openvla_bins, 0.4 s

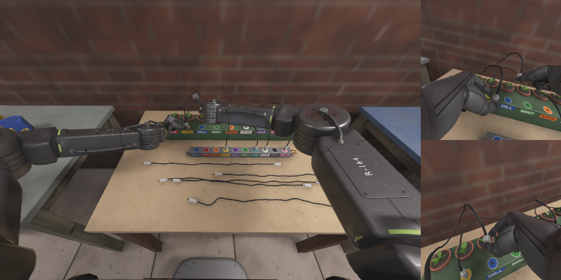R -39 -139 687, -59 10 80, 62 -58 53, 3, tips 13 29 104, 13 49 105, 6 38 53, -9 36 47, -18 35 42. L -112 -60 633, 68 14 72, 47 67 -57, 2, tips 13 -29 105, 13 -50 106, 6 -38 53, -8 -36 47, -18 -35 43. Base. Camera 1408, 0 -68 -73

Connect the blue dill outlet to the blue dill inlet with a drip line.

128 151 157 129 127 127 0 129 132 126 130 124 125 128 128 128 128 128 128 128 128 128 147 168 161 133 141 141 0 130 120 123 130 136 123 128 128 128 128 128 128 128 128 128 128 128 128
